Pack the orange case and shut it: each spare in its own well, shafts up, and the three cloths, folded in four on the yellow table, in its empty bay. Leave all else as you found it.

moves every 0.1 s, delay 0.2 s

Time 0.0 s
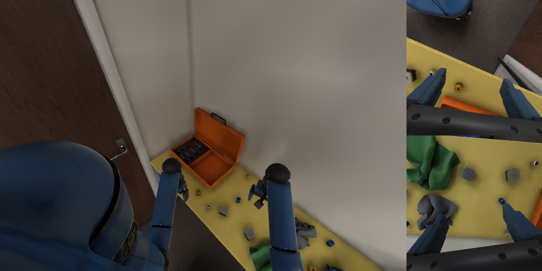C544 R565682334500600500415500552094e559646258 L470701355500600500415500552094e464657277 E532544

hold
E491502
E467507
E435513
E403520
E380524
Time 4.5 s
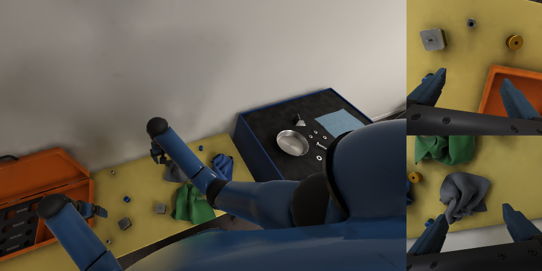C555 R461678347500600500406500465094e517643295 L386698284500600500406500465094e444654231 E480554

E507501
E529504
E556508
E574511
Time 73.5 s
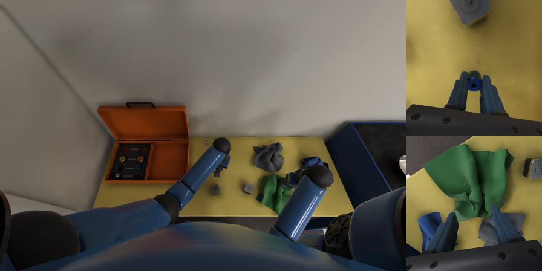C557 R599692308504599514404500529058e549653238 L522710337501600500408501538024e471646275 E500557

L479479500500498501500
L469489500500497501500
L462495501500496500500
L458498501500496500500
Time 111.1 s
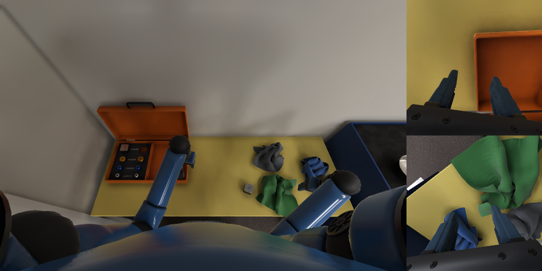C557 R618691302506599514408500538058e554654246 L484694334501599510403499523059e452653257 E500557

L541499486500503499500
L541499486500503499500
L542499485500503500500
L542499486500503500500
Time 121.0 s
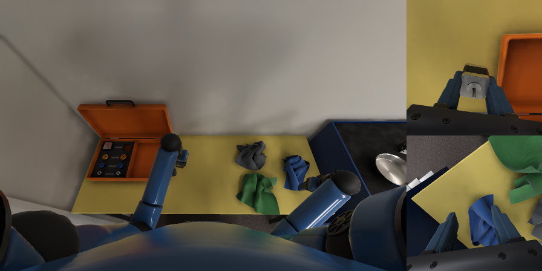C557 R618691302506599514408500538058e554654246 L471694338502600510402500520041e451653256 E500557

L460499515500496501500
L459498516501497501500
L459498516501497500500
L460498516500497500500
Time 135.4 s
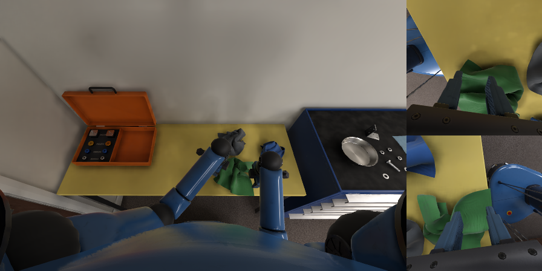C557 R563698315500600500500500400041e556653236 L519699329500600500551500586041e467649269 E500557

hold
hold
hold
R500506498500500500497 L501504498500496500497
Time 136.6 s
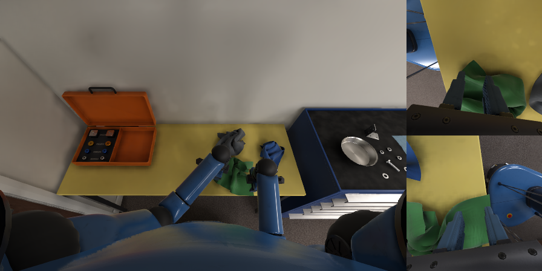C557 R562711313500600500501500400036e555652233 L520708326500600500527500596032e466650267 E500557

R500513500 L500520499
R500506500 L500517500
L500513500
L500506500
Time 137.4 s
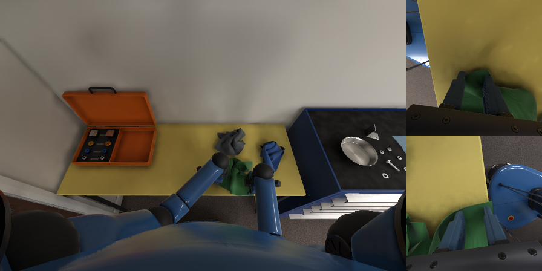C557 R562720312500600500501500400033e555652234 L520720324500600500518500598032e466650267 E500557

hold
R500502500 L500502500
R500504500 L500504500
R500504500 L500504500
R500503500 L500504500
R500502500
hold
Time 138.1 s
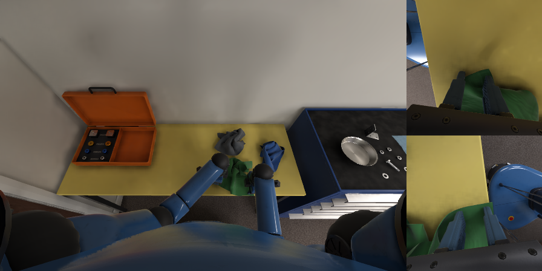C557 R562722312500600500501500400033e555652234 L520721324500600500518500598032e466650267 E500557

hold
R500501500500500500494 L500502500499500500493
hold
hold
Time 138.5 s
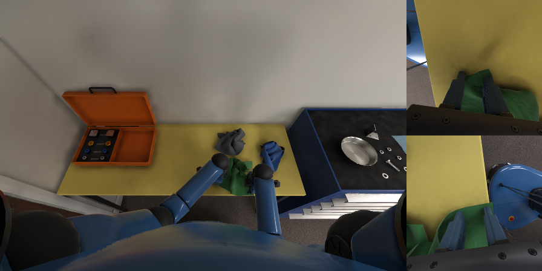C557 R562722313500600500501500400033e555652234 L520722325500600500518500598032e466650267 E500557

hold
R500501500500500500496 L499502499500500500496
hold
hold
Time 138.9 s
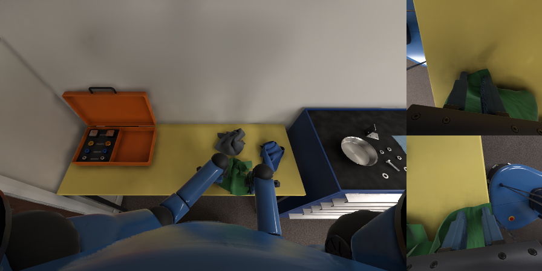C557 R562722313500600500501500400027e555652234 L520722325500600500518500598026e466650267 E500557

R500501500500500500494 L499502498499500501494
hold
hold
hold
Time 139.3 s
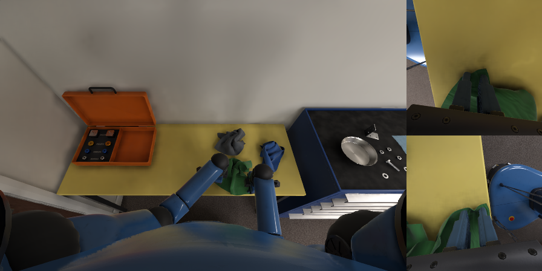C557 R562722313500600500501500400018e555652234 L520722325500600501518499598016e466650267 E500557

R500501500500500501495 L499502499499500500496
hold
hold
hold
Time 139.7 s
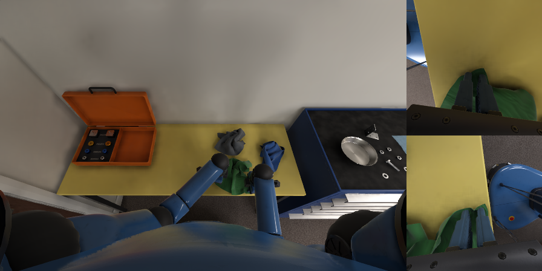C557 R562722313500600500501500400013e555652234 L520722325501600500518500598012e466650267 E500557

R500501499500500500493 L499502499500500501494
R500501499500500500493 L499502499500500501494
R500501500500500500495
L500502499499500500495
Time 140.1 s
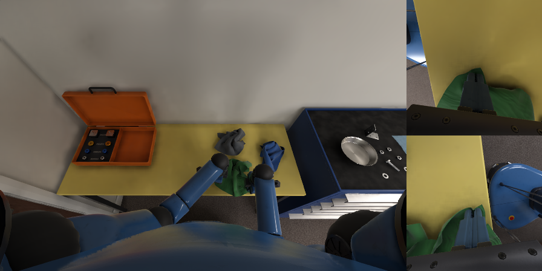C557 R562722313500600500501500400003e555652234 L520722325500600501518499598002e466650267 E500557

hold
hold
hold
hold
hold
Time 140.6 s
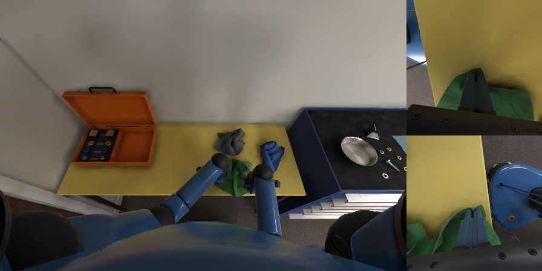C557 R562722313500600500501500400002e555652234 L520722325501600500517500598000e466650267 E500557

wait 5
L499495499
L499489499500500501522
L500484500
L500482500500500500536
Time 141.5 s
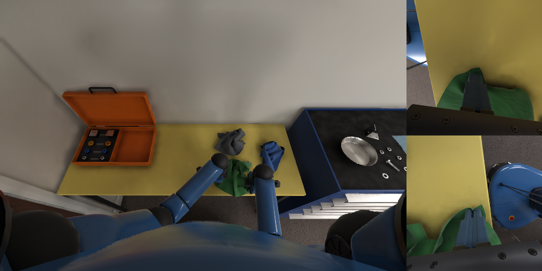C557 R562722313500600500501500400002e555652234 L520721325500600500518500598000e466650267 E500557

L500484500
L500488500
L500494500
hold
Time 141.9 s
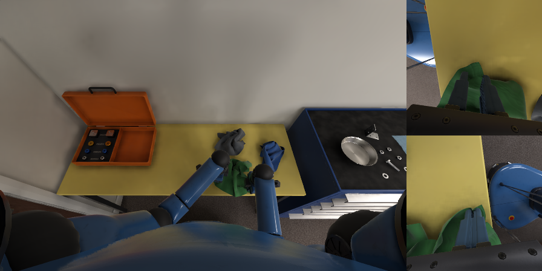C557 R562722313500600500501500400002e555652234 L520714325500600501517499598023e465650266 E500557

hold
hold
L501501499500495500500
L501502498500490500497
L501503497499488500500
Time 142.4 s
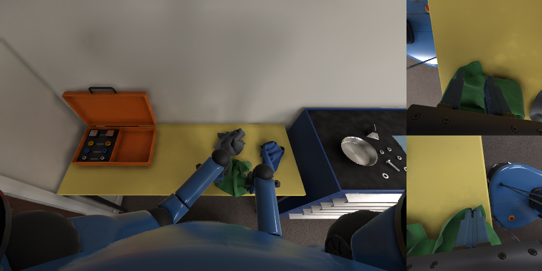C557 R562722313500600500501500400002e555652234 L520712324500600500517500598036e465650266 E500557

L501504497499486500500
L501504497500485500500
L500504497500486500497
L500504497500486500500
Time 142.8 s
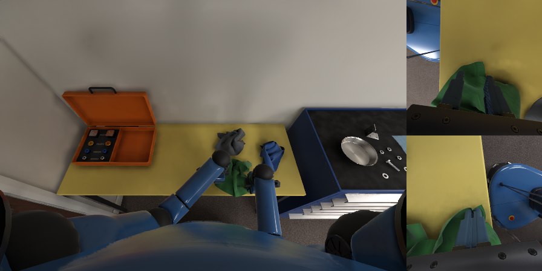C557 R562722313500600500501500400002e555652234 L520713323500600500502500600036e465650266 E500557

L501504496500486500500
L501505497500488500500
L501508498500490500500
L500510498500494500500
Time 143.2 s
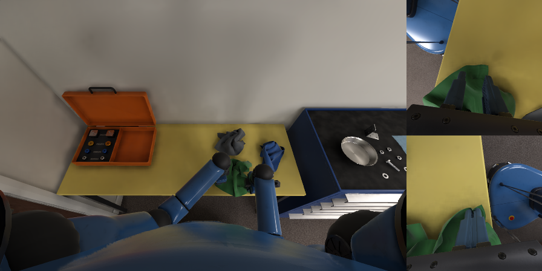C557 R562722313500600500501500400002e555652234 L520715322500600500480500598031e465651265 E500557

L500511499
L500507500
hold
L500500500
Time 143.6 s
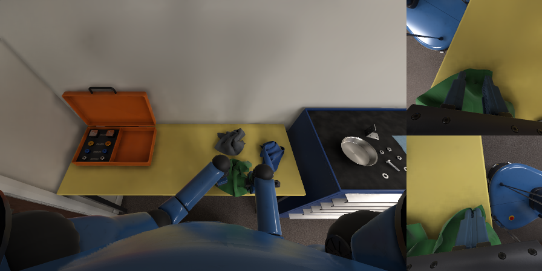C557 R562722313500600500501500400002e555652234 L520719321500600500468500595031e465651265 E500557

L500500500500500500497
L500500500500500500496
L500502500500500500509
L500504500
L500504501
L500504501
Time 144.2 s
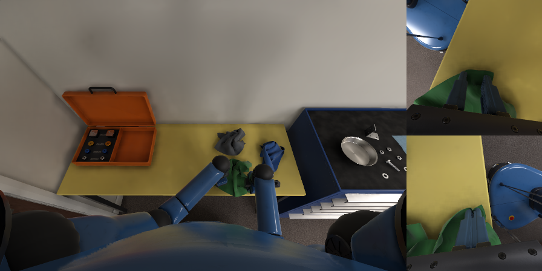C557 R562722313500600500501500400002e555652234 L520721321500600500468500595027e465651265 E500557

hold
L500502499
hold
hold
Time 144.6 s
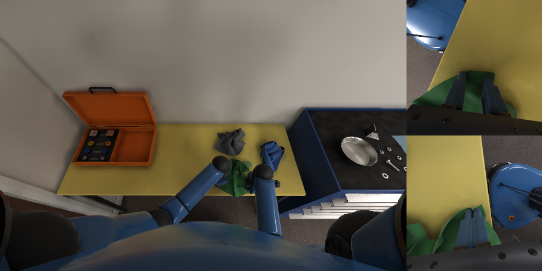C557 R562722313500600500501500400002e555652234 L521722322500600500468500595030e465651265 E500557

hold
hold
L500502499499500500494
hold
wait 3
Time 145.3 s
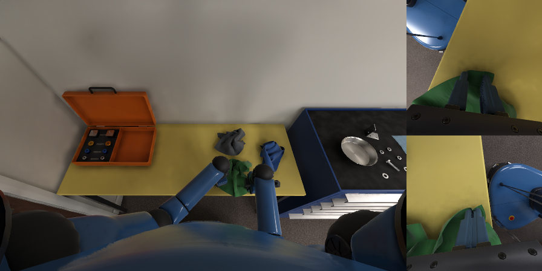C557 R562722313500600500501500400002e555652234 L521722321500600500468500595024e465651265 E500557

hold
L499502500500500500495
hold
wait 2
L500502499499500501495
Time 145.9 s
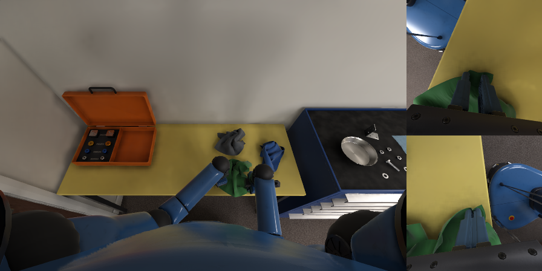C557 R562722313500600500501500400002e555652234 L521722322501600501468500595019e465651265 E500557

hold
hold
L499502499
L499502499499500500493
L499502499499500500493
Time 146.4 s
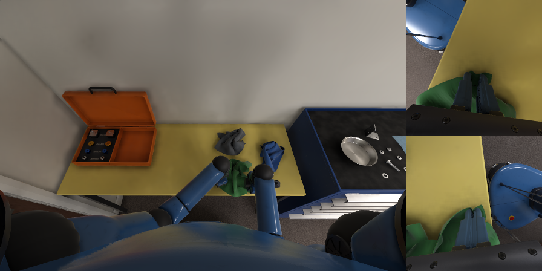C557 R562722313500600500501500400002e555652234 L521722321500600500468500595014e466650265 E500557

L499502499500500500495
hold
hold
hold
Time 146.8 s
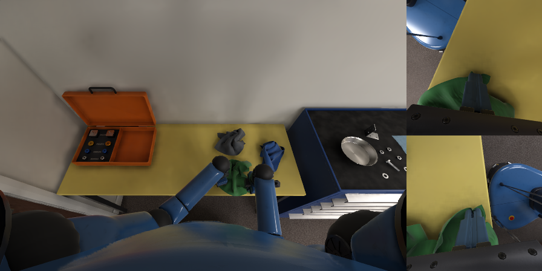C557 R562722313500600500501500400002e555652234 L521722322501600500468500595000e465651265 E500557

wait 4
R500496500 L500496499
R500490500 L500490499
R500486500 L500487500
R500486499 L499486500
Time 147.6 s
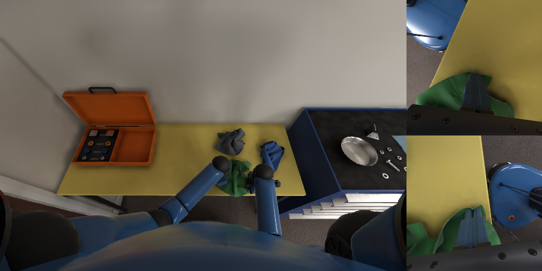C557 R562720313500600500501500400002e555652233 L521720321500600500468500595000e465651265 E500557

R500487499 L500486500
R500489500 L500488499
R500493500
L500498500
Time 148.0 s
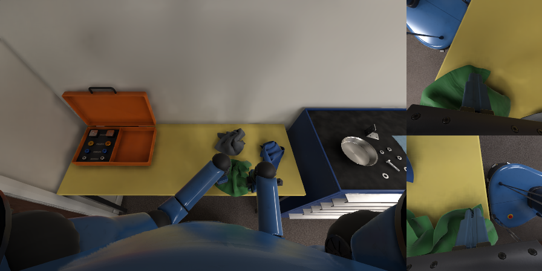C557 R562714312500600500501500400002e555652233 L521714321500600500468500595000e465651264 E500557

hold
hold
hold
hold
hold
hold
hold
hold
L500500500
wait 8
L500500500500500500540
L500500500500500500540
L500500500500500500540
L500500500500500500540
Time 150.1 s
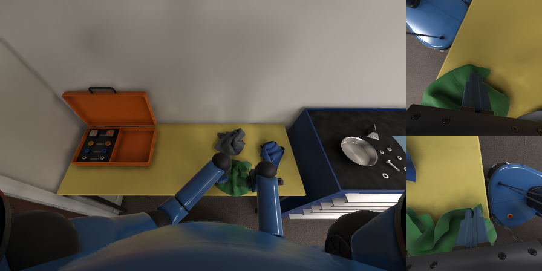C557 R562713312500600500501500400002e555652233 L520713321500600500468500595000e464651264 E500557

L500500500500500500540
L500499500500500500540
L500499500500500500540
L500500500500500500540
L500500500500500500540
L500500500500500500531
hold
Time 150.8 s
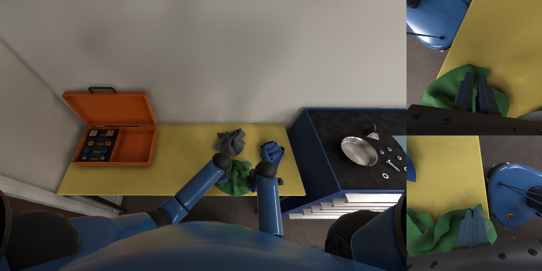C557 R562713312500600500501500400002e555652233 L520713321500600500468500595019e464651264 E500557

hold
hold
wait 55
L503503498500502500497
L505507497500504500496
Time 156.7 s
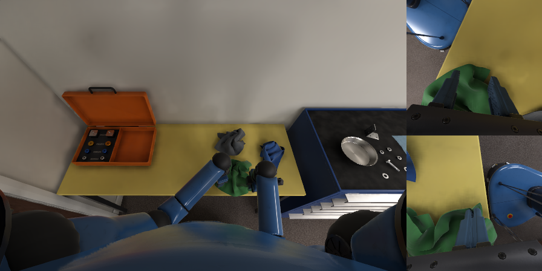C557 R562713312500600500501500400002e555652233 L520713321500600500468500595050e464651264 E500557

L505509498500503500500
L504510498500502500500
L503510499500502500500
L501509499
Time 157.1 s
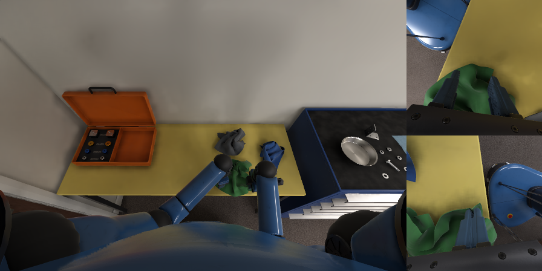C557 R562713312500600500501500400002e555652233 L522716320500600500471500596050e465651264 E500557

hold
hold
hold
hold
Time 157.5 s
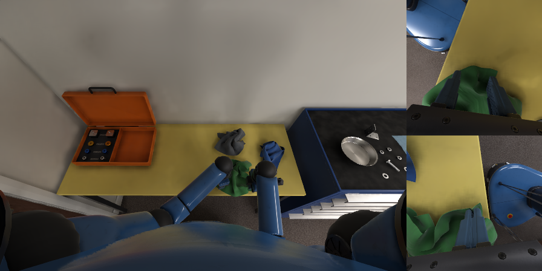C557 R562713312500600500501500400002e555652233 L523720320500600500473500596046e466650265 E500557

L500503500
L500506500
L500506500
L500505500
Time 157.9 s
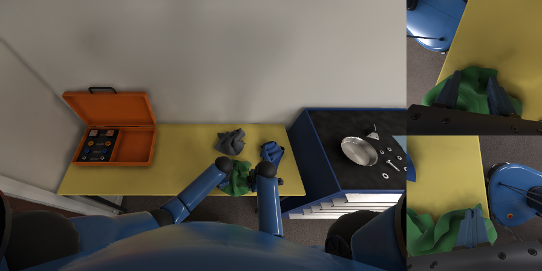C557 R562713312500600500501500400002e555652233 L523720320500600500473500596046e466650265 E500557

L500503500
L499503500
hold
hold
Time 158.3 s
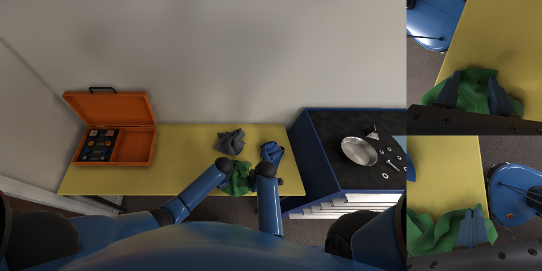C557 R562713313500600500501500400002e555652233 L523722320500600501473499596046e466650265 E500557

L499503499499500500494
hold
hold
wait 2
L499503499
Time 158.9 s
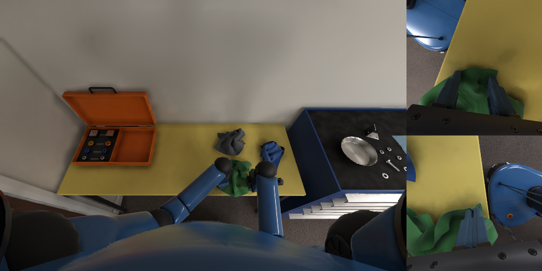C557 R562713313500600500501500400002e555652233 L523722320501600501473499596045e466650265 E500557

L499503499499500501495
hold
hold
hold
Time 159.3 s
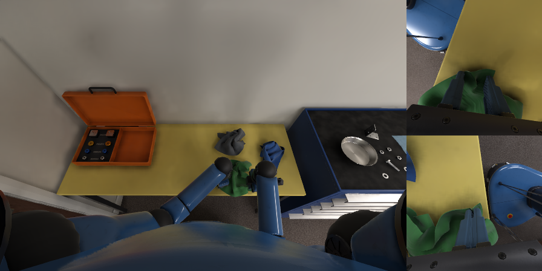C557 R562713313500600500501500400002e555652233 L523722321500600501473499596035e466650265 E500557

L499503499499500500495
hold
hold
hold
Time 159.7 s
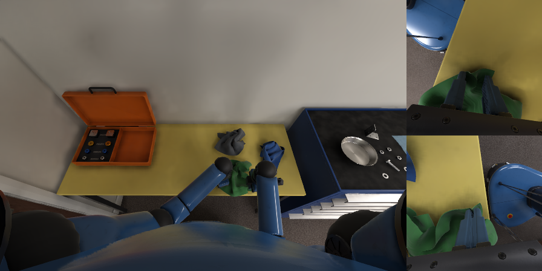C557 R562713312500600500501500400002e555652233 L523722321500600501473499596030e466650265 E500557

L499503498499500501495
hold
hold
hold
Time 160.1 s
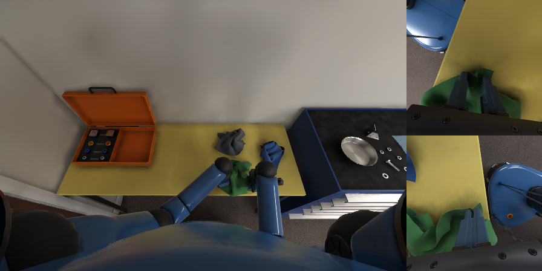C557 R562713312500600500501500400002e555652233 L523722321500600501473499596026e466650265 E500557

L499503499499500500495
hold
hold
hold
L499503498499500501495
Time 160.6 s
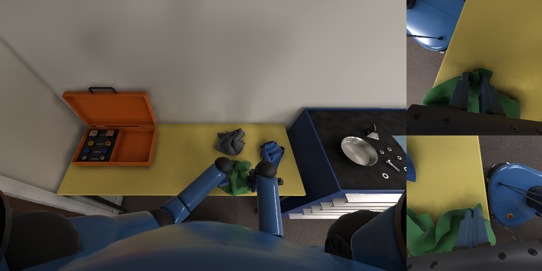C557 R562713313500600500501500400002e555652233 L523722321500600501473499596021e466650265 E500557

hold
hold
hold
L499503499499500500494
hold
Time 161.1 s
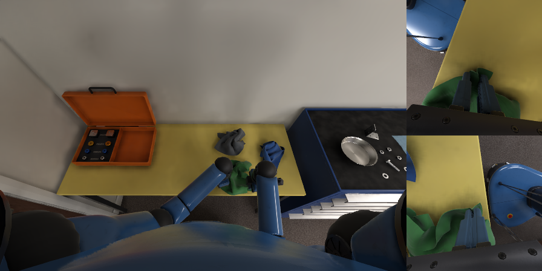C557 R562713312500600500501500400002e555652233 L523722320500600501473499596016e466650265 E500557

hold
hold
L499503499499500501494
L499503499499500501494
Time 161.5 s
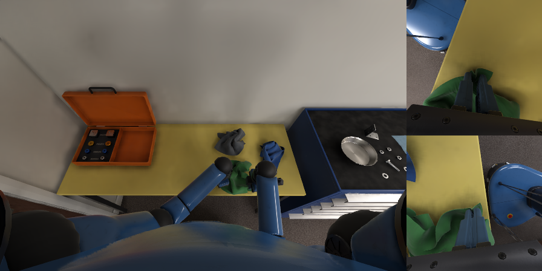C557 R562713313500600500501500400002e555652233 L523722320500600500472500596012e466650265 E500557

L499504499500501500495
L499504499500501500495
L499504499499500501495
hold
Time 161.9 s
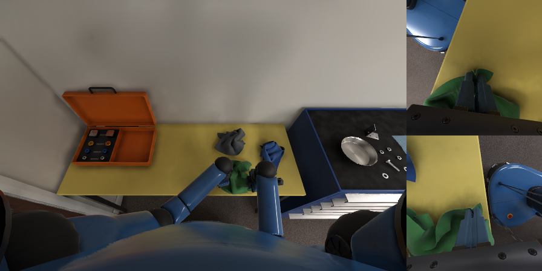C557 R562713313500600500501500400002e555652233 L523722320500600500473500596009e466650265 E500557

hold
hold
L498504499500500500500
hold
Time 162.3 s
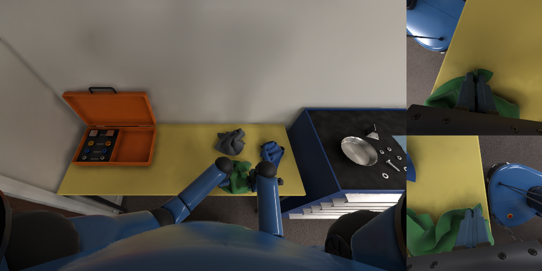C557 R562713313500600500501500400002e555652233 L523721320500600500473500596008e467650266 E500557

hold
hold
R499497501 L497499499499497501500
R498494501 L495494498499494501500
R498491501 L495488498500491500500
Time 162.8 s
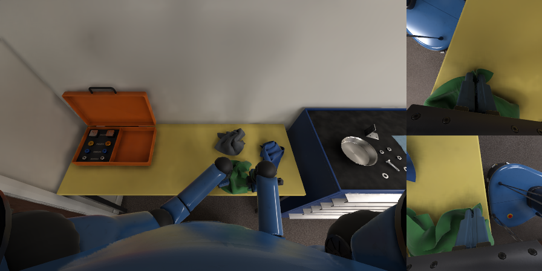C557 R562713313500600500501500400002e555652233 L523721320501600501473499596008e466650265 E500557

R498488501 L494482497500488500500
R497486500 L493478497500486500500
R497485500 L492477497500485500500
R496485501 L491478497499484500500
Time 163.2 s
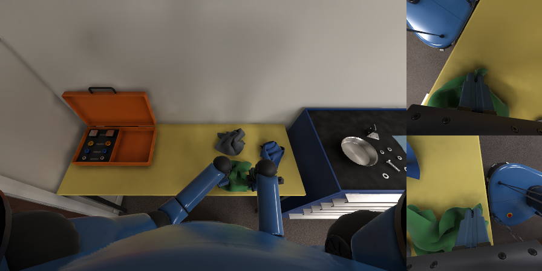C557 R561710313500600500501500400002e555652233 L521717319500600500463500593003e464651263 E500557

R495486502 L491478498499484500500
R494487501 L490480498500485500500
R493487500 L488483497500485500500
R492487500 L486485496500485501500
